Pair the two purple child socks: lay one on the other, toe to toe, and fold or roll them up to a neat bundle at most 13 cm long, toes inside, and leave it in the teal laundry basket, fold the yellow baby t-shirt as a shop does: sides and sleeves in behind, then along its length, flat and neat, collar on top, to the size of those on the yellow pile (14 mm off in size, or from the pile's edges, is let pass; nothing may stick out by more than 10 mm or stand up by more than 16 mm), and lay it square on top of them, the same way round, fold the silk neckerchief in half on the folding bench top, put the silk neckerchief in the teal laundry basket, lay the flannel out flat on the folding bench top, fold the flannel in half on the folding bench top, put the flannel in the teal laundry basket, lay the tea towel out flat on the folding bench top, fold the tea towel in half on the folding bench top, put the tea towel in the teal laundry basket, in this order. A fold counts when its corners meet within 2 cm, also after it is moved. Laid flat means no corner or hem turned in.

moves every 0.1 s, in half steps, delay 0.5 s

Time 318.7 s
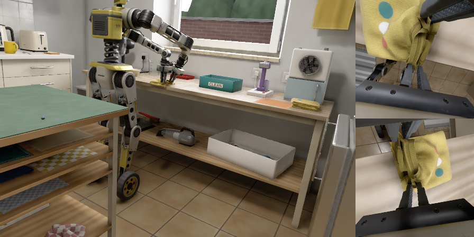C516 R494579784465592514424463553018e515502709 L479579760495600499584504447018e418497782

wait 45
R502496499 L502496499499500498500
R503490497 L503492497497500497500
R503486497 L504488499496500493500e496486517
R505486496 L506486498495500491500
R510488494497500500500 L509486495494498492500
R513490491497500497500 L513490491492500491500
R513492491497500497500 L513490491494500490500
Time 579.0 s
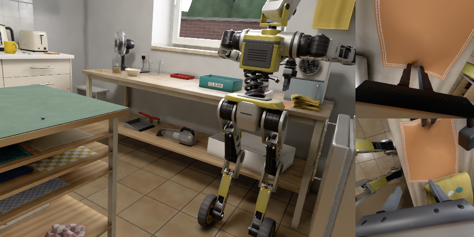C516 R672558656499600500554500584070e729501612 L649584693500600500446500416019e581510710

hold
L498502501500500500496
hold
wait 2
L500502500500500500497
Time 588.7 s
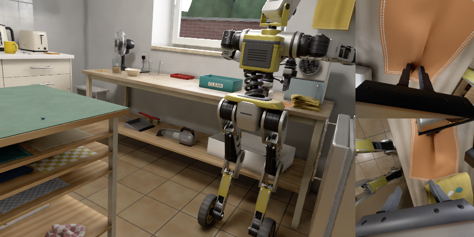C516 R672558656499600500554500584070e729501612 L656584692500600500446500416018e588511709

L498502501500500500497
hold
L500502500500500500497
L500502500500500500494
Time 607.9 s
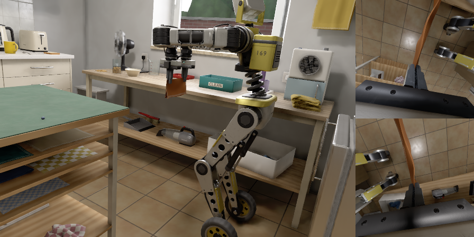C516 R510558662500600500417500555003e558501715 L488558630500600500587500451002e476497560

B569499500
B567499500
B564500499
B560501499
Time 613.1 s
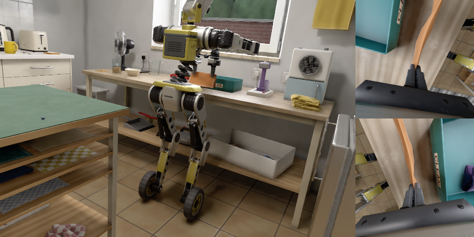C516 R572558744500600500556500583003e623501692 L540558767500600500450500414002e470497777

hold
hold
hold
hold
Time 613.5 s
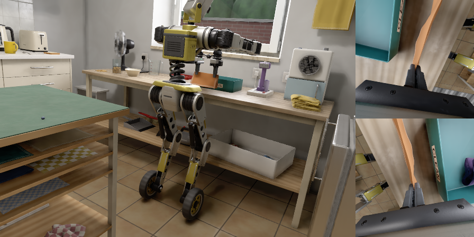C516 R574558743500600500559500581003e623501690 L543558766500600500447500415002e472497778

hold
hold
hold
hold
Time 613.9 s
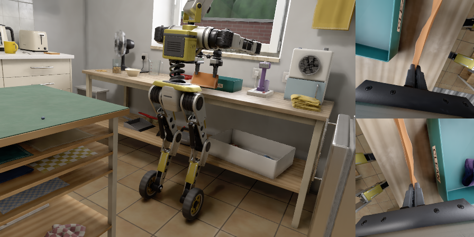C516 R574558743500600500558500582003e623501690 L543558766500600500447500415002e472497778

hold
hold
R517502504500498500500 L515502503500498500500
R535502510 L531502505
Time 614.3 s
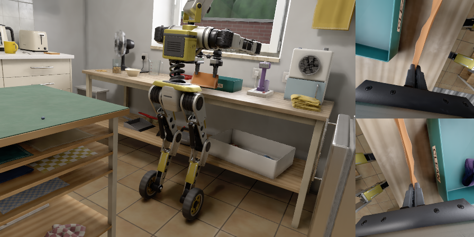C516 R574558743500600500558500582003e623501690 L543558766500600500448500415002e472497778

R549504514500498500500 L543504508500496500500
R551506514500496500500 L548506507500496500500
R551508514500496500500 L548510507500496500500
R549510514502496499500 L545510507500496500500
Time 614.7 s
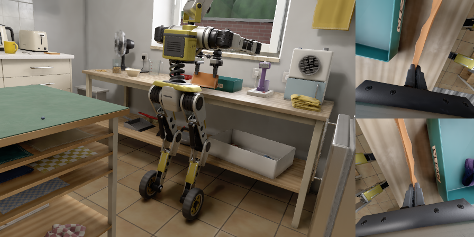C516 R574558743500600500558500582003e624501690 L543558766500600500448500415002e473497778

R537510510 L534510506500496500500
R525510505499498498500 L523510502
R511512501502498499500 L510514499502498499500
R499516496503500497500 L500516494505500496500
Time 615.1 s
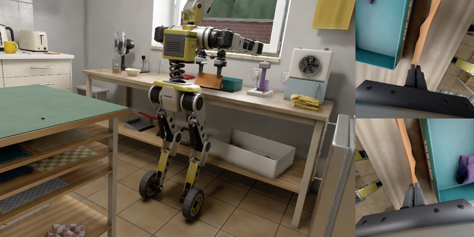C516 R584559746499600500556500583003e626501686 L552559768500600500450500413002e482498778

R494518490506500495500 L494518490506500495500
R490520485509500495500 L490518485509500495500
R489520483509500495500 L489520483510500494500
R490518485510500494500 L489518483510500494500
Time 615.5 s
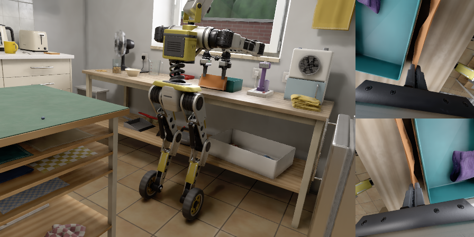C516 R592562748500600500554500584003e627502685 L559562768500600500452500412002e488500777

R490516485512500492500 L490516485512500492500
R490516482513500491500 L490516485513500491500
R490514482515500490500 L489516483513500491500
R489514483517500489500 L489514483516500491500e493502501
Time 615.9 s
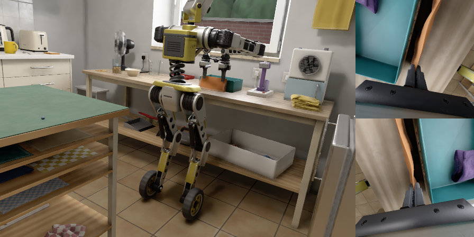C516 R590566745503600505554494584003e628504682 L558566766503600505452506412002e485502777

R489518483519500489500e505506490 L489518481519500489500e494504500
R489522481521500488500 L489520481521500488500
R488524479521500488500 L486524480521500488500
R488526479521500488500 L487524482522500486500
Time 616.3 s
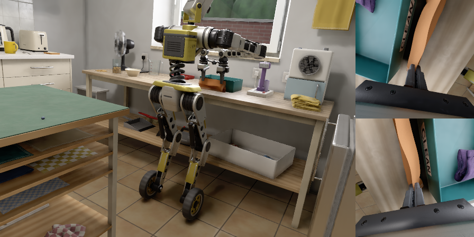C516 R588569741509599514553483583003e630506679 L555569763510598515453517413002e482503777

R489524481521500485500 L489524481522500486500
R489522481521500485500 L488522479522500486500
R487520482522500486500 L489522481520500486500
R487518482521500488500 L489520481518500487500
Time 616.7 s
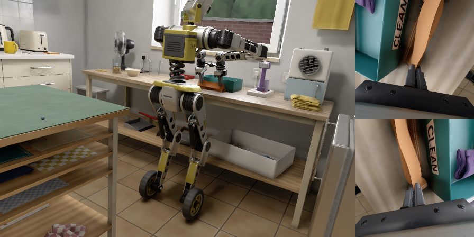C516 R585573738518594529551466579003e630509677 L553573759518594529455534417002e481506777

R490514485515500490500 L491516487516500491500
R495510491510500494500 L494510492512500492500
R497506497 L496504495
R499502498502500499500
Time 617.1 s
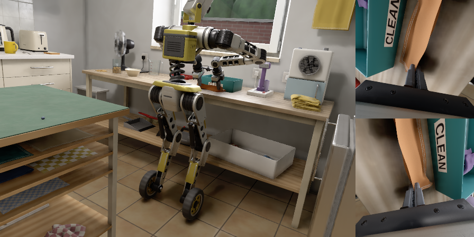C516 R583578733528586543546449573003e629515676 L550578754527586543460551424002e482512775

hold
hold
R497496497498500501500 L500496497498500501500
R495492494497500503500 L496494493497500503500
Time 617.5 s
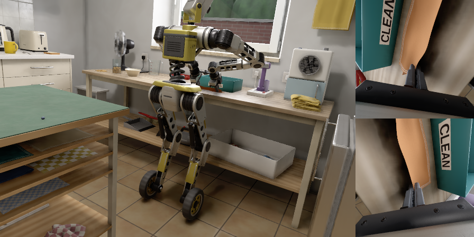C516 R581581731533579552543439567003e627519676 L548581751533579552464561430002e483517774

R494490490493500504500 L494490490494500505500
R491490487493500504500 L490490488492500506500
R491492487493500504500 L491492487493500504500
R491496484493500504500 L491496484493500504500
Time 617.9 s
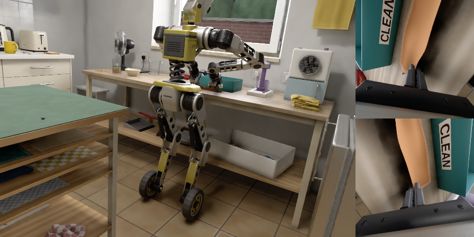C516 R580581730533580551543439567003e627519676 L548581751533579551464560429002e483517774

R491500484494500505500 L491500484494500505500
R489504483495500504500 L489504483495500504500
R489508483495500504500e497502503 L487508482494500502500
R487510482495500504500e497502503 L487510482
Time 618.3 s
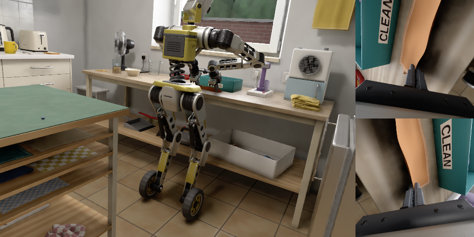C516 R579579728531583547544444570003e628518676 L546579748530583547462556427002e483516774

R490510485497500503500 L491510487497500503500
R494508490 L494508490
R498504494497500500500 L498504494498500501500
hold
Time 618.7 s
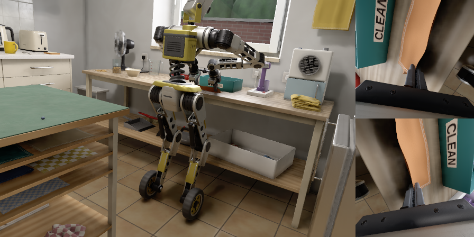C516 R577580724528585544546448572003e628518676 L544580745528586544460552424002e482516774

R501500502500500500500
hold
hold
hold
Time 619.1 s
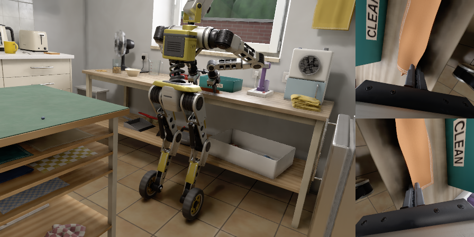C516 R575581721527587542547450573003e627519676 L543581742527587542460550423002e483518773

hold
R501488502502500499500 L500490503502500499500
R501478504503500497500 L501478504503500497500e504484505
R504468507506500498500 L505468506505500496500
R505464509507500496500 L508464509507500496500
R508462512509500495500 L508462512509500495500
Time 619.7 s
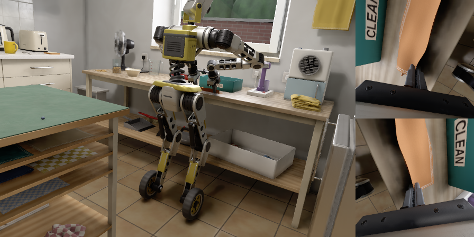C516 R575581722527587542547450573003e627519676 L543581742527587542460550423002e483518773

R509462513508500494500 L509462513509500495500
R510466515509500492500 L509466516510500494500
R511470517512500492500 L511470517512500492500
R514476522516500491500 L514476522513500491500
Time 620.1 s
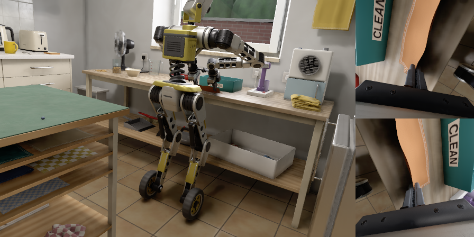C516 R576576723528585545546447571003e628517677 L543576744529585544461553425002e483514774

R518480527519500489500 L518480527517500489500
R521482534522500486500 L521482534522500486500
R524484540524500485500e498490510 L525484539525500484500
R525486542525500484500 L525486542525500484500
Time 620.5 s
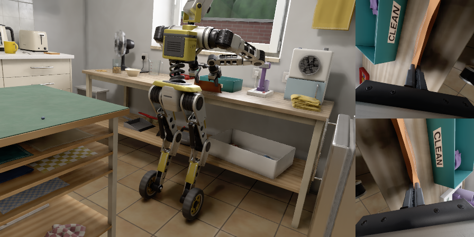C516 R578568726532580550543440568003e628514678 L545568747532580550463560429002e484511775

R524488537524500485500 L522488539524500485500e508492501
R519492529517500489500 L519490529519500489500
R513494518512500492500 L514494520512500492500
R506496510 L506498510
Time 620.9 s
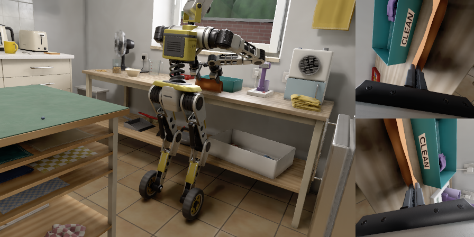C516 R583564733540567563536426556003e628512679 L550564754540567563470574440002e485510775

L500500503502500499500
L500500500
hold
hold
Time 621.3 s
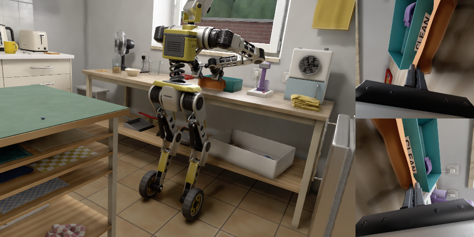C516 R586562740545555570529416546003e628512680 L554562760545554571477584451002e487509775

hold
hold
hold
hold
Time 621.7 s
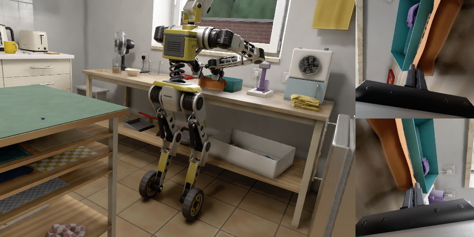C516 R587562740546553571529415545003e628512680 L554562761546553571478585452002e486509775

hold
hold
hold
hold
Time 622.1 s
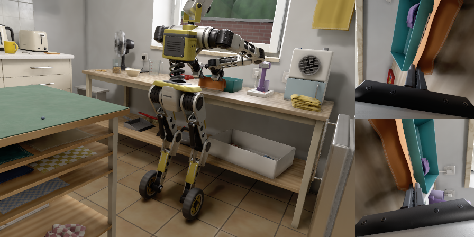C516 R587562740546553571529415545003e628512680 L554562761546553571478585452002e486509775

hold
hold
hold
hold
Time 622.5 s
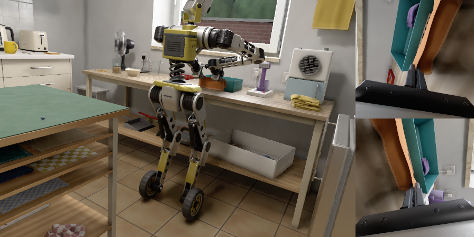C516 R587562740546553571529415545003e628512680 L554562761546553571478585452002e486509775

R494500490493500504500 L492498488494500505500
R485498476485500510500 L485498476485500510500
R479496466478500514500 L479496466478500514500
R476496460473500518500 L475496461473500518500
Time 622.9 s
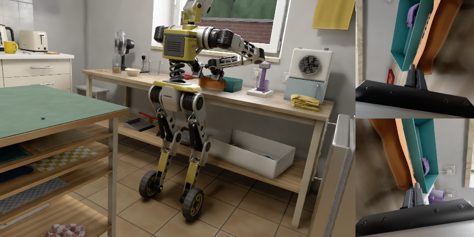C516 R587562740546553571529415545003e628512680 L554562761546553571478585452002e486509775

R474498457470500517500 L472498458470500520500
R471500456469500519500 L472500455469500519500e493490504
R470500455469500519500e503490500 L471500454469500519500e495490504
R471498454470500520500 L471498454469500519500
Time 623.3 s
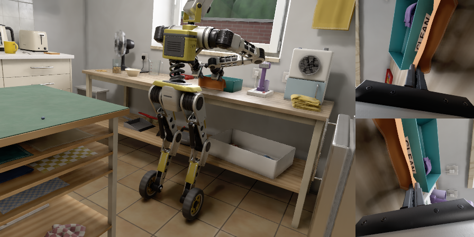C516 R585561737543561567533421551003e629511679 L552561758543560567474580445002e485509776

R472498455471500519500 L472498455471500519500
R472502455470500517500 L472502455471500519500
R471506454470500517500 L471506454471500519500
R469508451469500519500 L470508452470500517500
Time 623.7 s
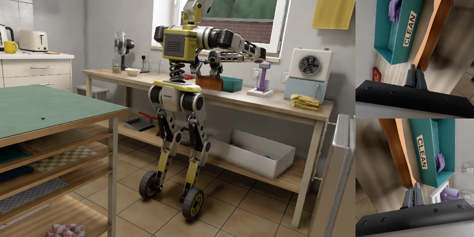C516 R579561728533579551542439567003e629510678 L546561748533579551464561430002e484507776

R469510451471500519500 L470508452470500517500
R471512454473500518500 L470512455471500519500
R475514461475500516500 L475514461475500516500
R480516470478500514500 L481516469479500512500
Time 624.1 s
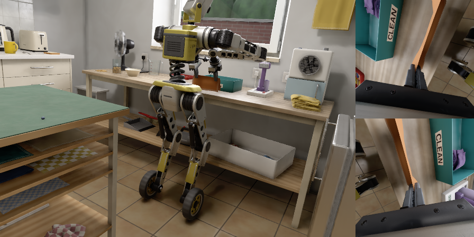C516 R573561718521592533549461578003e630510678 L540561739521592533456539419002e483507776

R489518481485500510500 L489518481485500510500
R495520491490500506500 L495522491490500506500
R499528496493500504500 L497528497494500505500
R500534500 L497534500497500503500
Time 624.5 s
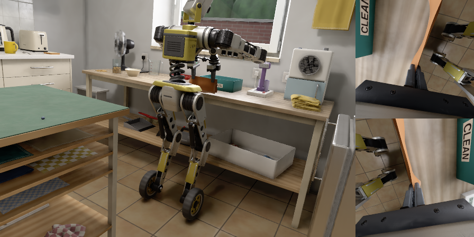C516 R565563707507599511553488584003e630513676 L533563728507599510453512413002e481510776

R501534502497500503500 L501532502497500503500
R504528505495500504500 L502528506494500502500
R511522517494502505500 L511522517493500504500
R516518528491502505500 L519518529491500505500
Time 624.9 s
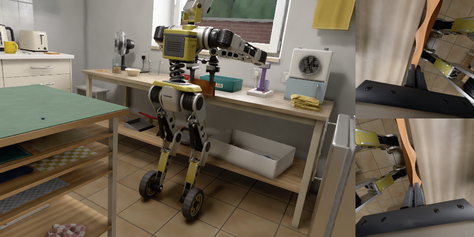C516 R564567704501600502553498584003e629516675 L531567725502600502452502412002e480513775

R520514536490500506500 L524514535491500505500
R524512537490498506500 L524514537490500506500e503490503
R525512539491500508500 L524514537490500506500
R524514537491500508500 L524512537490500506500
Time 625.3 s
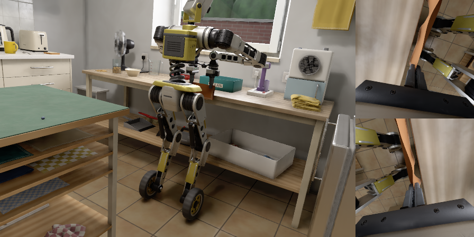C516 R565574706499600498554502584003e630518673 L532574726499600498452497412002e478516774

R521514534490500506500 L523512536490500506500
R520512533490500506500 L520512533490500506500
R520510533491500505500 L519512531491500505500
R520510530493500504500e493494516 L519510531494500505500
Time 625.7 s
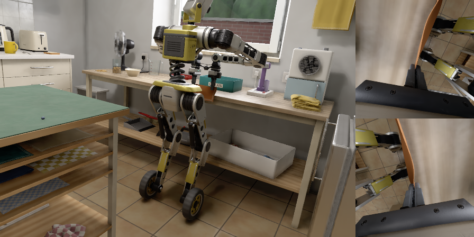C516 R569577712494599491553511584003e629518674 L537577733494599491452489413002e478514775

R519510529494500502500 L519510529495500504500
R516510525495500504500 L518508527495500504500
R512508521497500503500 L511506519
R509504513498500501500 L509504513498500501500
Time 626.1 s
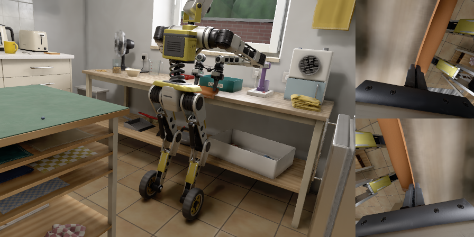C516 R574580721489598483552521583003e628518676 L542580742489598482453479414002e480515774

hold
R501500502
hold
hold
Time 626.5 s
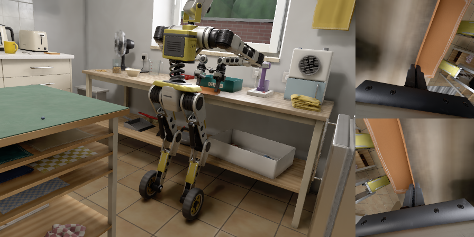C516 R578582726486597479552525582003e626518679 L545582747486597479454475415002e484516774

R504500505502500499500 L502500506502500499500
R505500509503500497500 L505500509503500497500
R506500510505500496500 L506500510505500496500
R505500509505500496510 L506500510506500495505
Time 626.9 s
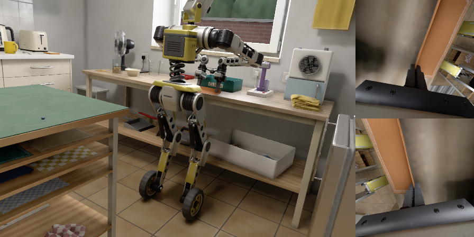C516 R578582727486597479552525582003e626518680 L546582748486597479454475415002e484516774

R505500506506500498505 L505500506505500496500
R503500503504500499512 L503500503504500499512
R503500503503500497500 L503500503504500499500
R500498503503500497513 L501498502502500499509
R500498503 L501498502502500499500
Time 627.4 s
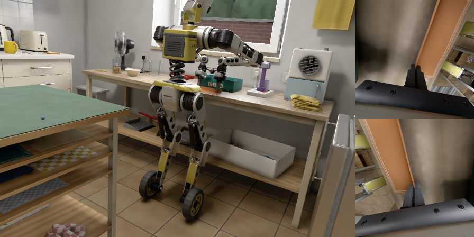C516 R579582729488597481552522582003e626517680 L547582750488597481453478414003e484515774

R503498503502500499506 L503498503503500497506
R505496506505500496500 L504496507505500496500
R506494510507500496505 L505494512507500496505
R509494513509500495500 L509494513509500495500
